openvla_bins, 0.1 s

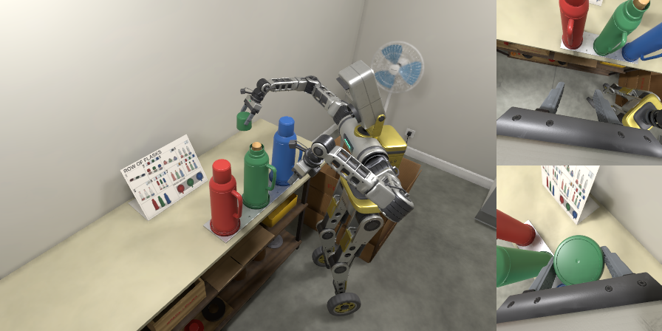R -25 -254 1795, -51 77 39, -36 -61 71, 79. L 180 44 1234, -30 51 81, 69 -47 55, 55. Base. Camera 2106, 0 -77 -64

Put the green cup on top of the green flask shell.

132 132 109 128 118 119 160 128 128 128 128 128 128 127 128 128 128
